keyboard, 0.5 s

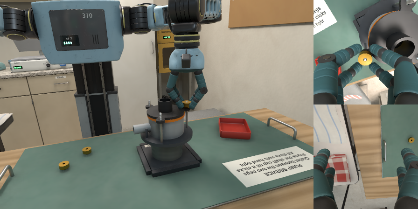R -459 79 423, 0 100 0, 99 0 17, 112, tips 19 -66 131, 19 66 131, -19 66 131, -19 -66 131. L 70 165 492, 0 100 0, -99 0 16, 12, tips 19 14 131, 19 -14 131, -19 -14 131, -19 14 131. Base. Camera 322, -1 33 94, 100 4 0

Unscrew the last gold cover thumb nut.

L> f1 e60 x12 thumb 0 -9 0 index 0 9 0 middle 0 11 0 ring 0 -10 0
